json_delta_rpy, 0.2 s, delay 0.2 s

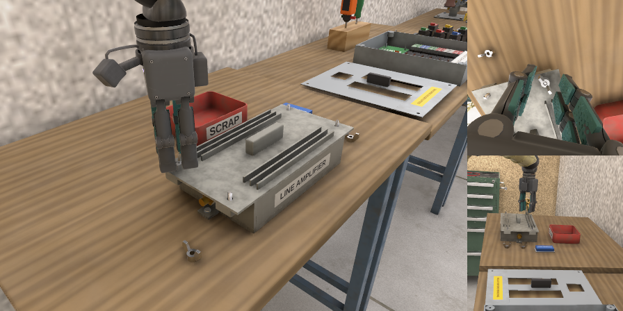R 764 -84 93, 0 0 -100, 72 -69 0, 38. Camera 466 253 352, 44 -73 -52, -86 -51 -1

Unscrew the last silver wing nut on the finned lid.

{"arm": {"position": {"x": -0.4, "y": -0.1, "z": 0.0}, "rotation": {"roll": 0.1, "pitch": 0.1, "yaw": -22.5}}}
